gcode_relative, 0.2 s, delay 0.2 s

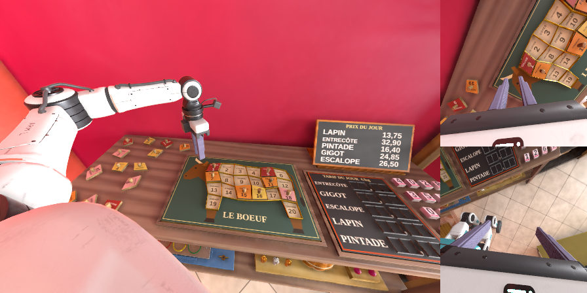R 335 -382 269, 0 0 -100, 0 -100 0, 128. L 462 388 72, 2 -2 -100, -40 -92 1, 28. Base. Head 36 38. Camera 140 51 467, 64 46 -62, 59 -81 0

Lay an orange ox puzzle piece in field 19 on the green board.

T2 G91 G1 X12.1 Y39.3 Z-4.4 A-0.2 B-0.8 C11.1 S28.5
